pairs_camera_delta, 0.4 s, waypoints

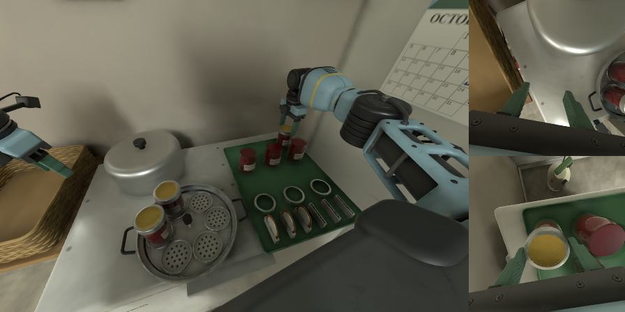R 235 -123 721, 0 73 68, 37 64 -68, 70. L -439 32 399, 4 61 79, 95 22 -22, 58. Base. Camera 497, 0 -74 -68

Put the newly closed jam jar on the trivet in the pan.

R: position x=+0 y=+0 z=+3 rotation rx=+0.0 ry=-1.5 rz=-1.4 grip=-10 | L: position x=+0 y=-1 z=+2 rotation rx=-0.1 ry=+0.0 rz=+0.0 | base forward=+0 left=+0 turn_left=+0.0
